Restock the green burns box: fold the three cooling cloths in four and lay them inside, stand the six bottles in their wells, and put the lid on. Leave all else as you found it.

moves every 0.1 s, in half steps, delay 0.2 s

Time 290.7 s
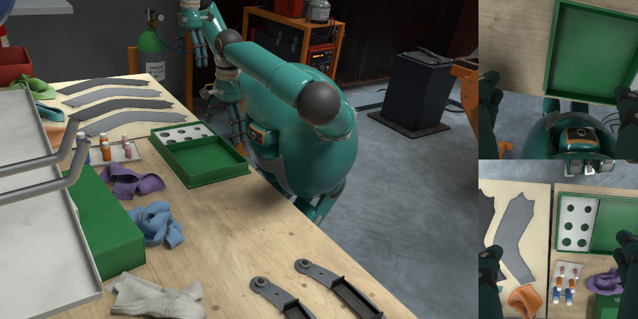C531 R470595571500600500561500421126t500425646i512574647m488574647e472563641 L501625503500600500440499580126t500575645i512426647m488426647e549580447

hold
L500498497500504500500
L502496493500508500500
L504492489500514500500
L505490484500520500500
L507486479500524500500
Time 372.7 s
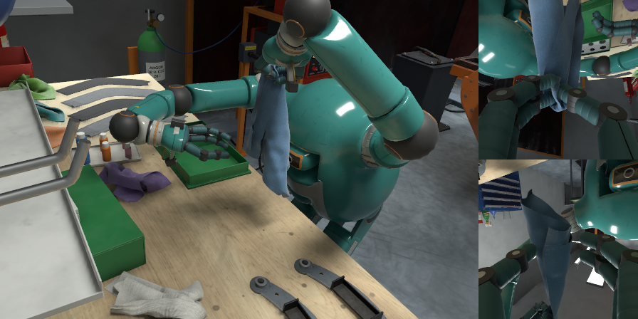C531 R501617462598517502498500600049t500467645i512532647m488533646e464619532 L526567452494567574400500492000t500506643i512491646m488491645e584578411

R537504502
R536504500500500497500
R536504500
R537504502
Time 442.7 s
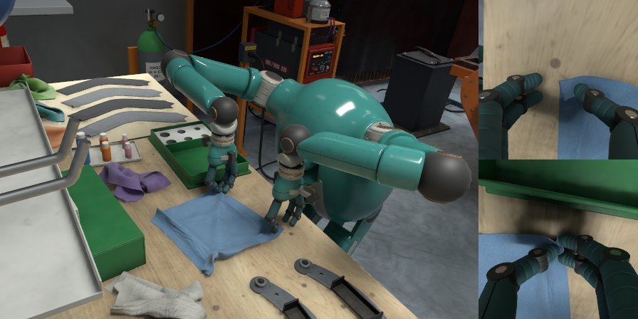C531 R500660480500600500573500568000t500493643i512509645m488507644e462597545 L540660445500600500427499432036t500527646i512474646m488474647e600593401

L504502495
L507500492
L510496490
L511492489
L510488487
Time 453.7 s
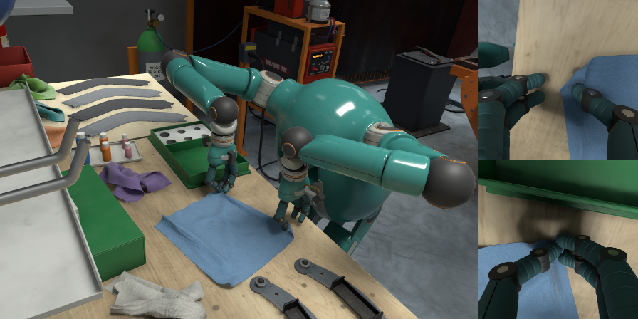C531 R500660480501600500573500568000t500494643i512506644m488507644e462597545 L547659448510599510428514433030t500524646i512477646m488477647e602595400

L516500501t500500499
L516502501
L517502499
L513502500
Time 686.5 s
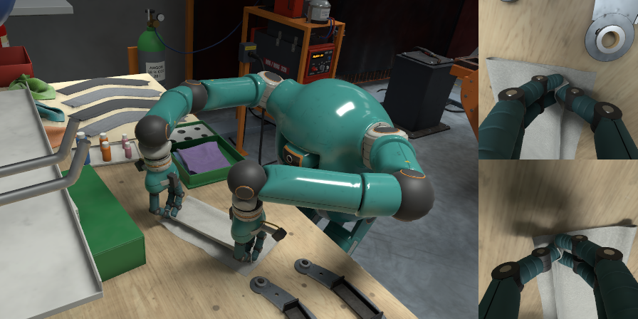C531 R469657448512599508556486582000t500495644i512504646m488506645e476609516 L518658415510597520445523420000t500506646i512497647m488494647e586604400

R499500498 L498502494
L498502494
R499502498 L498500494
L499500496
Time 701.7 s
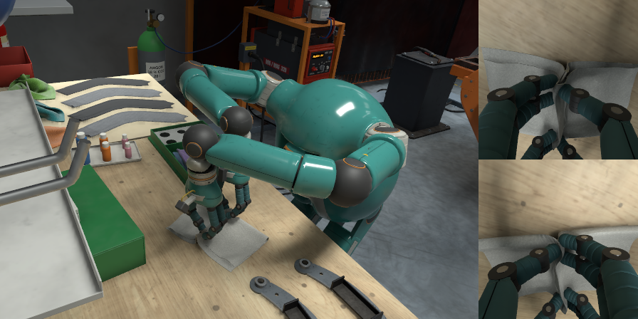C531 R506653448498600492580496440000t500495642i512509645m488508645e476597520 L493653429507600503420503559000t500508643i512492645m488491644e561606411

R500472500t500506497 L500470500
R500474500 L500472500t500493497
R502476499t500507497 L500476500
R500480500 L500480500
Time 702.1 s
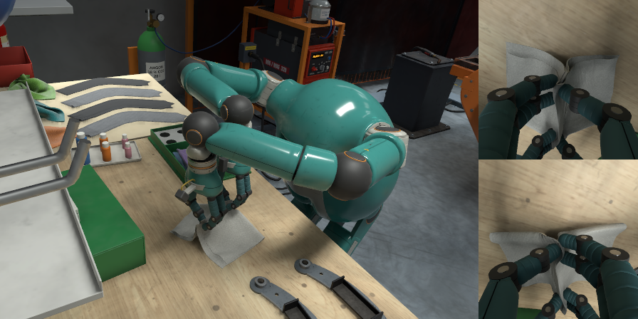C531 R506646448498600492580496440000t500495643i512508645m488508645e477594521 L493647429506600503420503559000t500508643i512492645m488492645e561602412

R500488500 L500486500
R499494498m500493498
hold
hold
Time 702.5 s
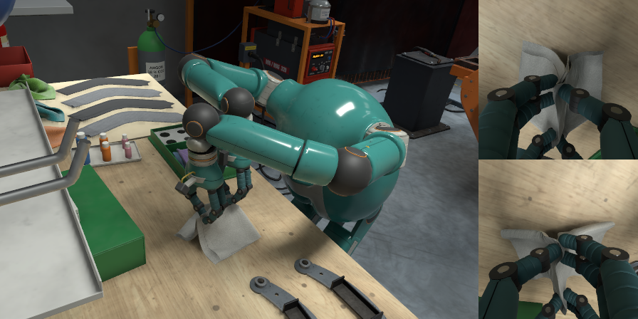C531 R506642448499600492580496440000t500495643i512509645m488508645e478592521 L493643429506600503420503559000t500508643i512492645m488492645e560600413

Rm500493497 L500500500
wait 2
R500490500500498500500 L500490500
R501478502500496500500i500493498 L500476500500498500500e501476507
R501462504500494500500 L501462502500494500500e501462512
R498454507500494500500 L501454504500492500500e498464514
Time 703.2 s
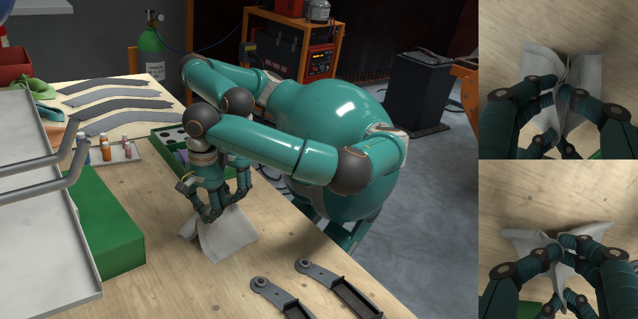C531 R506642447499600492580496441000t500495643i512508645m488508645e478591521 L493642429507600503420503559000t500508643i512492645m488492645e560600413

R497450510500494500500t500508497 L502450506500492500500e499462516
R497448512500492500500 L503448510500494500500e501460517
R497454515500492500500m500493497 L504454512500492500500e503458518
R496462518502490499500i500493497m500492497 L505462514502490499500e503462518
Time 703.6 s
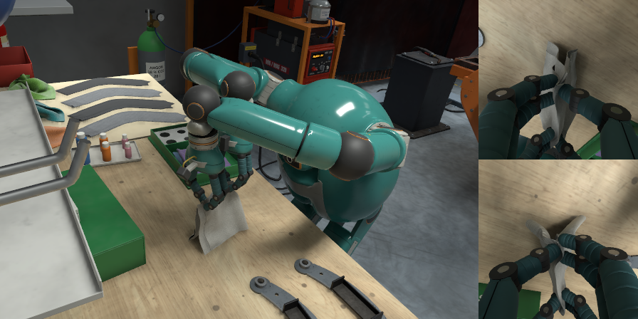C531 R506632449499600492583496444000t500494643i512508645m488508645e479587522 L493633430507600504417503555000t500508643i512492645m488492645e561592416

R497470522502486499500t500508496 L505468516500486500500e503472513
R495478526500482500500 L503476520499482498500e501482512
R493478533500478500500 L504480528499480498500
R493480541500478497500 L507480535500478497500
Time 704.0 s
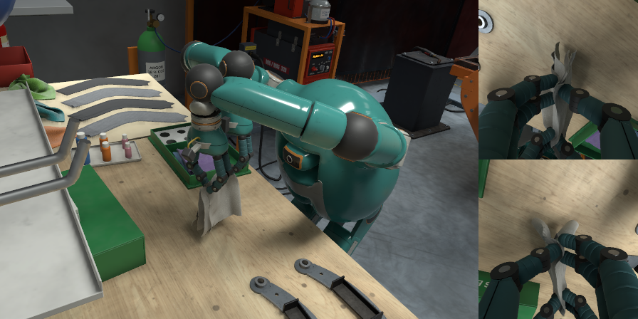C531 R505624453500600492587496452000t500495643i512508646m488508646e479584525 L494624433507600504413504549000t500508643i512492645m488492645e562584420

R493482546500478497500 L509482541500478497500
R491484550500478500500 L509482544499478498500
R489484554500478500500 L508484549499478498500
R489484557500478497500 L508486552500478500500
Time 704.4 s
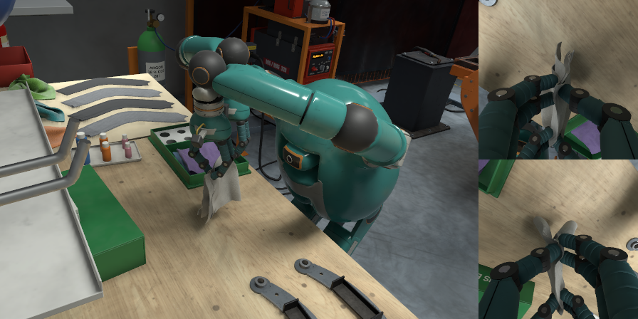C531 R504619462503600492594495467000t500495643i512508646m488508646e474583532 L495619441508600505406505534000t500508643i512492645m488492645e561581422

R490488559500480497500 L509488554500478500500
R490490559500480497500 L509488554502478499500
R490492559502478499500 L507490555500478497500
R491494557502478499500 L507494555499478498500t500493497
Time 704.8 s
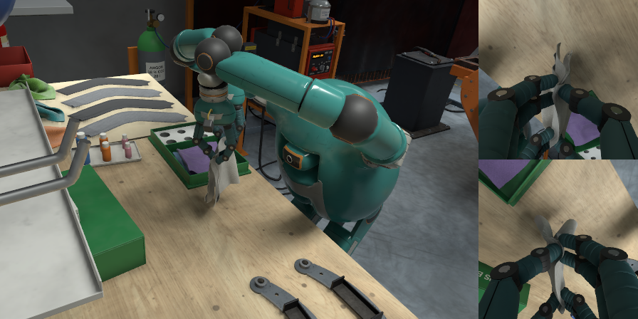C531 R501616474505600492598494483000t500495643i512508646m488508646e469583543 L497616452507600506402506517000t500508643i512492645m488492644e561577425

R490496556500478497500 L508498552499480498500
R490498553500480497500 L508498549502482499500
R491498550502482499500 L505498549502482499500i500506498
R492500549502484499500 L505500549502484499500
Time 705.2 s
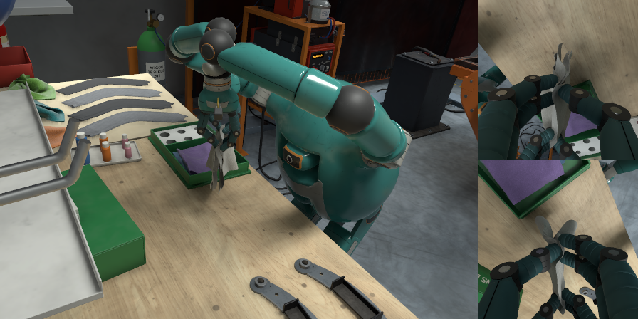C531 R499614488508599493600492501000t500495643i512508646m488508646e464585556 L499615465507600507400507499000t500508643i512492645m488492644e559574429

R492500549500484497500 L505500549500484497500
R492500549502486496500 L505500549500484497500m500506498
R492500549503486498500 L504500550502484499500
R492502549502484499500 L504500550502486499500
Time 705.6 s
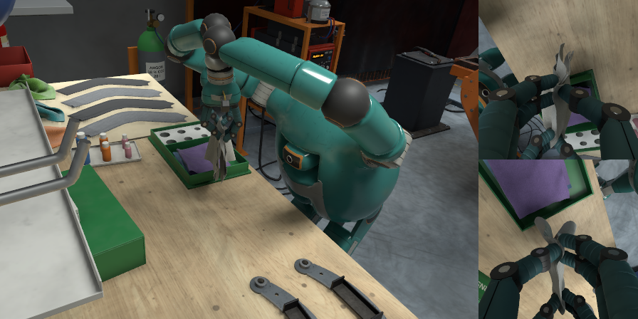C531 R497614498509599494599492513000t500495643i512508646m488508646e462587563 L500615475508599508401509488000t500508643i512492645m488492645e558572432

R492502549502484499500 L506500551500486497500
R492502549500484497500 L505502552500484497500t500492497
R492500549500484497500 L504502550502484499500
R492502549502484499500 L503502553502484499500
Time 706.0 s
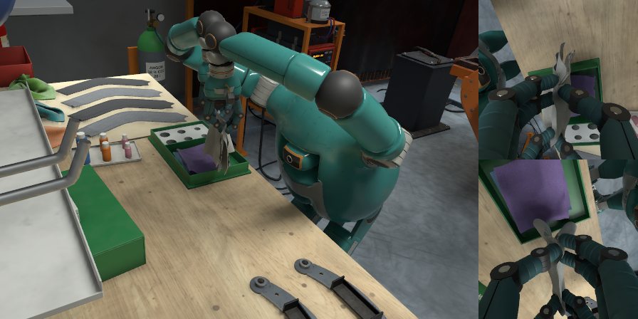C531 R495615508511599496597490524000t500495643i512508646m488508646e461589572 L501615486508599509403510477000t500508643i512493645m488492645e555570437

R492502549502486499500e505506552 L503502553502484499500i500506498
R494502551502486496500e508504552 L503502553500484497500m500507498
R492502549500484497500 L503502553500486497500
R491504547502484499500 L502504554502486499500
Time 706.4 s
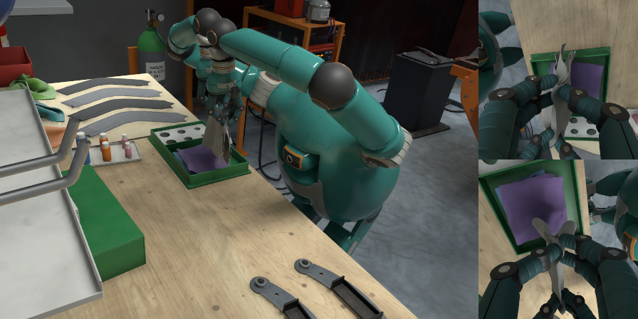C531 R493615519513599498593488535000t500495643i512508646m488508646e461591583 L502615498508599511407512465000t500508643i512492645m488492645e553568443

R493506543502486499500 L502506552502486499500t500492496i500507497
R495504539502488499500 L503504543502488499500e486504524
R496502531502490499500 L501504534502490499500t500491496e485510517
R497502522502492499500 L501504524502492499500e487508513
